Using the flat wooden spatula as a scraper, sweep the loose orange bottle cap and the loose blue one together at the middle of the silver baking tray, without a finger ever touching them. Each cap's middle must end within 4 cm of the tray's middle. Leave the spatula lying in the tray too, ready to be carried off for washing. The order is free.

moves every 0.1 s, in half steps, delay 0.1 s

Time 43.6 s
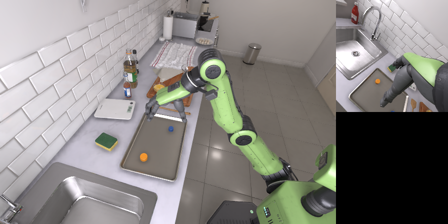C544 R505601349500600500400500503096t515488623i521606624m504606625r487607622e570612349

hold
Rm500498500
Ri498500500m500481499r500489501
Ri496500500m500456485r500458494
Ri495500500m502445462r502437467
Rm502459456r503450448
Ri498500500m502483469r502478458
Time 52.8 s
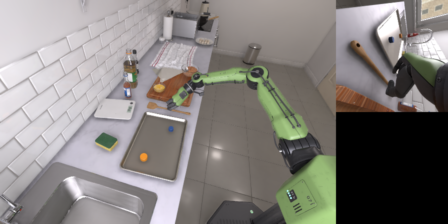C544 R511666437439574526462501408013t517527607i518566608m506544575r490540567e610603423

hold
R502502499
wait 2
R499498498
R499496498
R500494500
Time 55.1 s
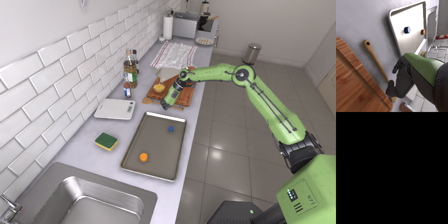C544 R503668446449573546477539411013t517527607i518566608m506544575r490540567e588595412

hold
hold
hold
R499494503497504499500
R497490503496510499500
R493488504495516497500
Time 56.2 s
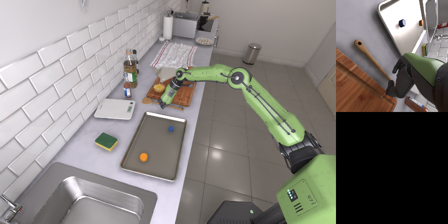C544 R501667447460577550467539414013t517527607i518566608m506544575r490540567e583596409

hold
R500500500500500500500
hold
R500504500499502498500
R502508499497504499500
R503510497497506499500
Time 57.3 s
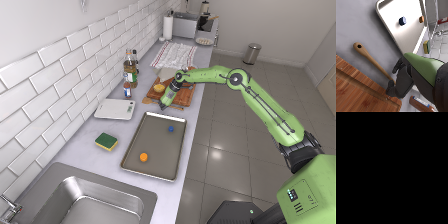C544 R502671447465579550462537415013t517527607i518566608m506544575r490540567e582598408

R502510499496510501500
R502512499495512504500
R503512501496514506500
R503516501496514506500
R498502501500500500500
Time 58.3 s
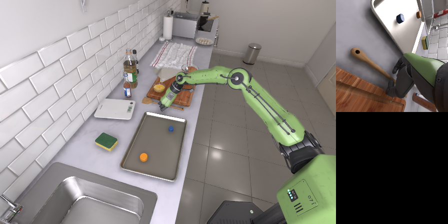C544 R502672447468580550454533418012t517527607i517566608m506544575r490540567e583597409

hold
R498506501i499502500
R498510501
R498514501502500499500
R499520503
R498502501500500500500e500500500
R499502503499500498500
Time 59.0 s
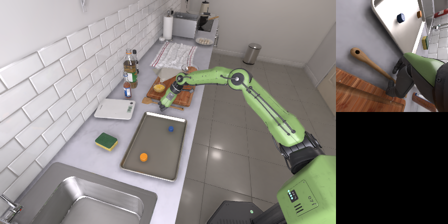C544 R502673447467579551454534418012t517527607i518565607m506543575r490540567e583598409

Ri499503502
Ri500500501
hold
Ri500499500
R499504503500502500500
R497504503497512505500
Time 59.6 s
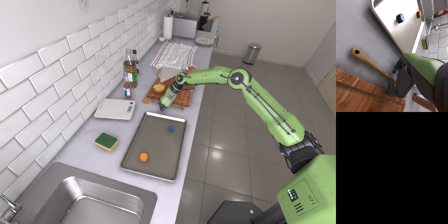C544 R502672447468580551454534418013t517527607i517567608m506543575r490540567e583597409

R494504502494524513500
R492504503492528520500
R494504500494528519500i500501500
R496504499495524516500
R497502497496518514500i500501500
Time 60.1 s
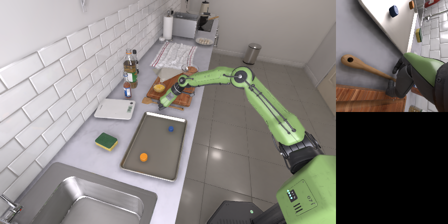C544 R501673447468579552437523426012t517527607i517565608m506543575r490540567e587597412

R497502492497510509500
R497502491
R497502486501498502500
R498500482501496502500
R497500480501496502500
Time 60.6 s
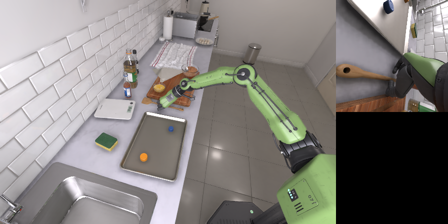C544 R501673445467578554430517431013t517527607i518566607m506544575r490540567e590595413

R498500482
R496500482500498500500
R497500484498498501500
R498498488i499501501
R500496494
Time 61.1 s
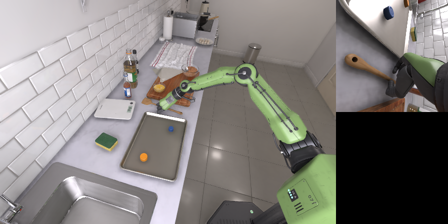C544 R500673440465578552431516429013t517527607i517566607m506544575r490540567e590594412

R502486499499496503500
R503476503500494506500i500499500
R506462504499488511500
R508452506501484515500
R508446506501482516500
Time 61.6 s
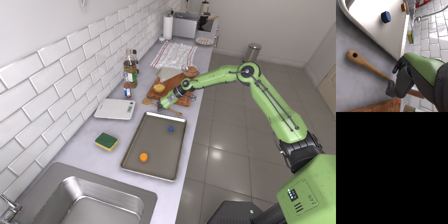C544 R500669440459576550434513426013t517527607i517566608m506543575r490540567e594593414

R508446504501482516500
R504456501503484514500
R504468501502488512500
R502484499
hold
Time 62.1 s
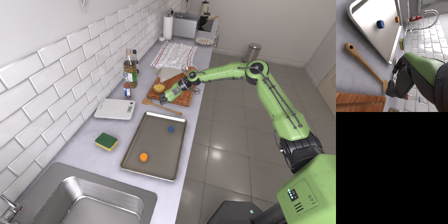C544 R501657441443569545443507418013t517527607i517566608m506543575r490540567e604594419

hold
hold
R500508500e500512500
R500524500e500528500
R500540500e500542500
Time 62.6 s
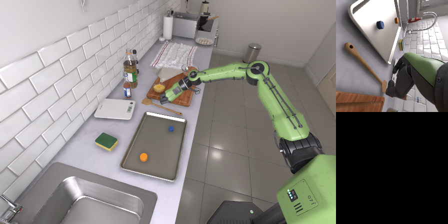C544 R501658441442569544444506417013t517527607i517566608m506543575r490540567e605596419

R500550500e500546500
R500552500e500548500
R500546500e500546500
R498530501e499536498
hold
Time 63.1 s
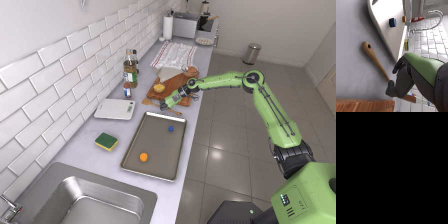C544 R501669441443569544444506417013t517527607i517566608m506543575r490540567e605606419

hold
hold
hold
hold
R501502497497500499500
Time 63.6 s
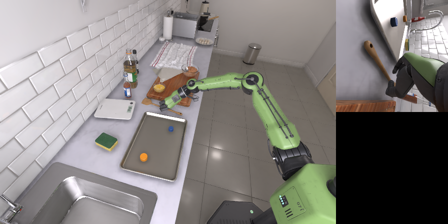C544 R501670441442569544444506417013t517527607i517566608m506543575r490540567e604608419

R503502497494502494500
R506504498490502491500
R506506498493500492500
R506510498
R506512498
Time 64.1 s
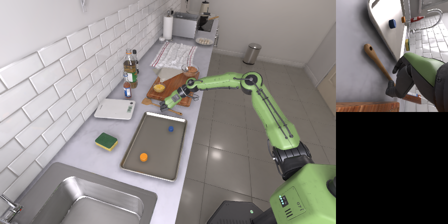C544 R502671440446574541444505417013t517527607i517566608m506543575r490540567e603608418

R506512498
R505512496500498500500
R503512497
R502512499500500500500
R500500500500500500500
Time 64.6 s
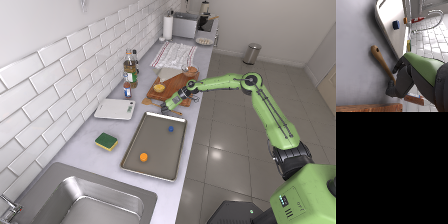C544 R503674440446574540444505417013t517527607i517566608m506543575r490540567e604609419

hold
Ri500501500
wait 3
Rt501504500i501496500
Rt501505500i501495500
hold
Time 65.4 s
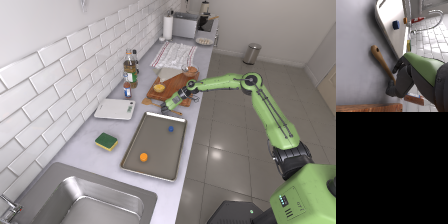C544 R503674440446574540445505417009t518530607i518564608m506544575r490540567e604609419

Ri500495500
Rt500501500i500495500
Rt499502499i500495500
Rt500503500i501495500
Rt500503500i501495500
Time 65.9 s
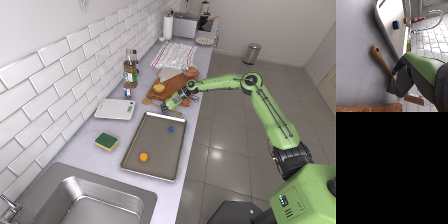C544 R503674440446574540445505417002t517533606i518558608m506543575r490540567e604609419

Rt500499500i500499500
Rt501505497i501495497m500500498r500500498
Rt501511493i502490493m500500497r500500497
Rt501513493i502489493m500500497r500500497
Ri502487492m500500497r500500497
Rt501511494i502488492m500500497r500500497
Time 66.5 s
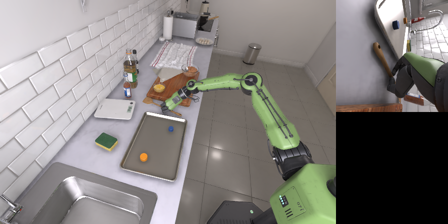C544 R503674440446574540445505417000t518535606i519556608m506544572r490540564e604609419

Rt501509495i502490493m500500497r500500497
Rt501510494i501489492m500500497r500500497
Rt501512494i501487492m500500497r500501497
Rt502513492m500500497
R500506500m500500497r500501498
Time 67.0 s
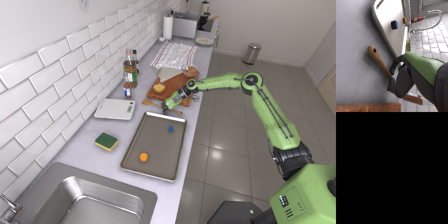C544 R503673440446574540444504417000t517535606i524554607m506544567r490541559e604609419

R500494500t503517490i501487493m500500497r500501498e500490500
R500484500e500482500
R500474500500500500500t502513493i501491496m500501498r500501498e500474500
R502468499t502508495i501495498e500470500
R500462500m500501499r500501499e500460500
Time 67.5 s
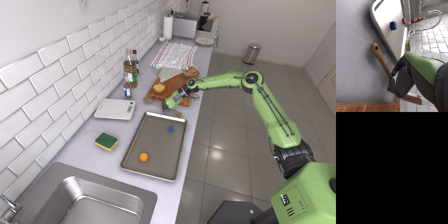C544 R503670440446574540445505417000t517534607i519555607m506544563r490543556e604604419

R500454500e500456500
R499450498t501508496i501493497e500454500
R499444498e499450498
R502444499e499450498
R502448499i501495497e500452500
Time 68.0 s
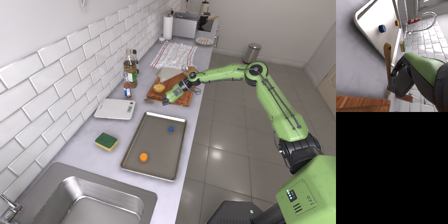C544 R503659440446574540445504417000t518539604i519551607m506545562r490543555e604595419

R502452499t500506498i501494497e500452500
R500502500500500500500t500507497i501493496e501494502
Re500522500
Rt501508496i501492495
Ri500493496
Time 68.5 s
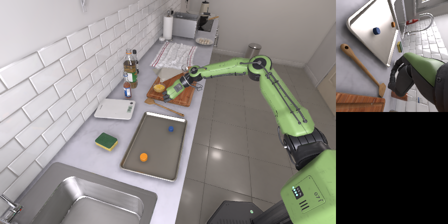C544 R503654440446574539445504417000t518540605i521550607m506545562r490543555e604590419

hold
hold
R500494500t501504498i501497497m500500502r500499502
R498488501t501496501i500506499m500497504r500499505
R496470499499500503500t500489501i498515501m500499509r500497509
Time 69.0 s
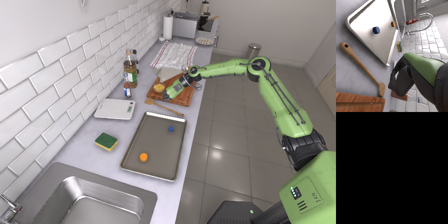C544 R503653440446574539445504417000t517540605i519550607m506545563r490543556e604590419

R496456499497498503500t500486502i498516501m500500509r500498508
R496448501497498505500t499489502m500500506
R497448503497498505500t500495500i500504500m500500504r500500502
R496456501t500499500r500500501
R498468501499500503500i500499500
